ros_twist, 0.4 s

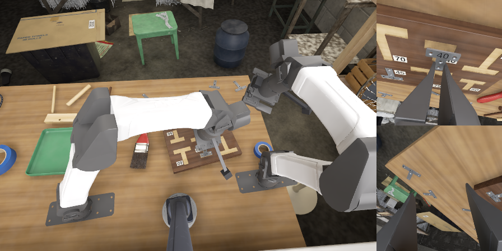R 296 -338 122, 49 8 -87, -78 50 -39, 70. L 180 -111 51, 38 4 -92, -11 99 0, 12. Camera -91 -11 632, 54 -8 -84, -16 -99 0

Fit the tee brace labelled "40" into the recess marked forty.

right_twist: {linear: {x: 0.000, y: 0.000, z: 0.000}, angular: {x: 0.00, y: 0.00, z: 0.00}}
right_gripper: {position: 0.070}
left_twist: {linear: {x: 0.017, y: -0.004, z: -0.035}, angular: {x: 0.07, y: -0.23, z: 0.06}}
left_gripper: {position: 0.002}
